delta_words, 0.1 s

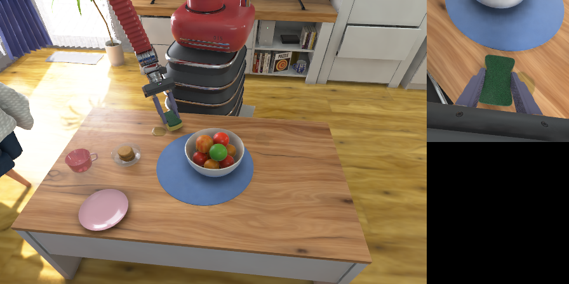R -178 741 906, 33 81 -49, -82 0 -57, 50. Camera 785, 0 70 72, 100 0 0

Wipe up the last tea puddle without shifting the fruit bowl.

R left 14 down 17 near 10 close 2
